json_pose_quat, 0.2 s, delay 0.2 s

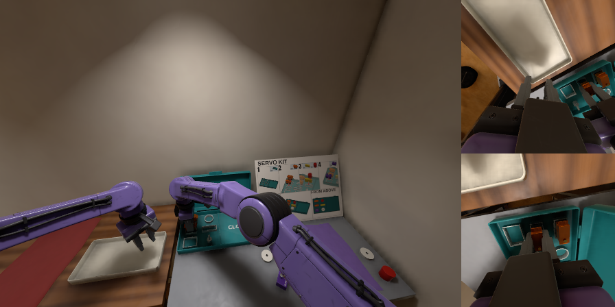R 599 38 846, 1 0 -100, 100 -9 1, 19. L 521 180 912, 0 0 -100, 63 -77 0, 29. Base. Camera 139 -22 1426, 85 -21 -47, -24 -97 0
{"right": {"position": [0.599, 0.038, 0.846], "rotation": [0.004, 0.739, 0.674, 0.001], "gripper": 0.019}, "left": {"position": [0.521, 0.180, 0.912], "rotation": [0.001, -0.942, -0.337, 0.000], "gripper": 0.029}, "base": [0.000, 0.000, 0.000]}

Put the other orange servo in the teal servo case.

{"right": {"position": [0.599, 0.039, 0.832], "gripper": 0.000}, "left": {"position": [0.520, 0.181, 0.912]}}
